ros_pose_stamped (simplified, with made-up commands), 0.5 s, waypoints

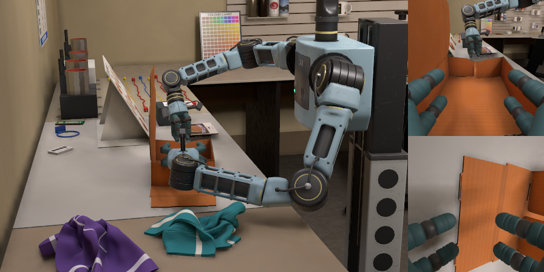R 447 -322 29, -17 55 -82, -10 81 57, 37, tips 18 -27 111, 19 26 111, -19 26 111, -19 -27 111. L 451 33 93, -1 -100 -4, -100 1 0, 72, tips 19 44 131, 19 -44 131, -19 -44 131, -19 44 131. Base. Camera 458 1659 575, -4 -96 -26, -100 4 -2
right_pose: {position: {x: 0.4469, y: -0.3225, z: 0.0288}, orientation: {x: 0.074, y: -0.950, z: -0.295, w: 0.068}}
right_gripper: {position: 0.0370}
right_thumb: {thumb_x: 0.0185, thumb_y: -0.0267, thumb_z: 0.1110}
right_index: {index_x: 0.0186, index_y: 0.0265, index_z: 0.1110}
right_middle: {middle_x: -0.0186, middle_y: 0.0263, middle_z: 0.1110}
right_ring: {ring_x: -0.0186, ring_y: -0.0266, ring_z: 0.1109}
left_pose: {position: {x: 0.4508, y: 0.0333, z: 0.0928}, orientation: {x: 0.507, y: -0.511, z: 0.487, w: 0.494}}
left_gripper: {position: 0.0722}
left_thumb: {thumb_x: 0.0186, thumb_y: 0.0443, thumb_z: 0.1308}
left_index: {index_x: 0.0186, index_y: -0.0441, index_z: 0.1311}
left_middle: {middle_x: -0.0186, middle_y: -0.0443, middle_z: 0.1312}
left_ring: {ring_x: -0.0186, ring_y: 0.0435, ring_z: 0.1305}
base: {forward: 0.0000, left: 0.0000, turn_left: 0.000}

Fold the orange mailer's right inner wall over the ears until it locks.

right_pose: {position: {x: 0.4505, y: -0.3148, z: 0.0147}, orientation: {x: 0.055, y: -0.952, z: -0.298, w: 0.044}}
right_gripper: {position: 0.0366}
right_thumb: {thumb_x: 0.0185, thumb_y: -0.0263, thumb_z: 0.1112}
right_index: {index_x: 0.0186, index_y: 0.0270, index_z: 0.1108}
right_middle: {middle_x: -0.0186, middle_y: 0.0264, middle_z: 0.1113}
right_ring: {ring_x: -0.0186, ring_y: -0.0271, ring_z: 0.1109}
left_pose: {position: {x: 0.4510, y: 0.0326, z: 0.0861}, orientation: {x: 0.501, y: -0.508, z: 0.492, w: 0.499}}
left_gripper: {position: 0.0727}
left_thumb: {thumb_x: 0.0186, thumb_y: 0.0446, thumb_z: 0.1308}
left_index: {index_x: 0.0186, index_y: -0.0440, index_z: 0.1305}
left_middle: {middle_x: -0.0186, middle_y: -0.0453, middle_z: 0.1311}
left_ring: {ring_x: -0.0186, ring_y: 0.0453, ring_z: 0.1311}
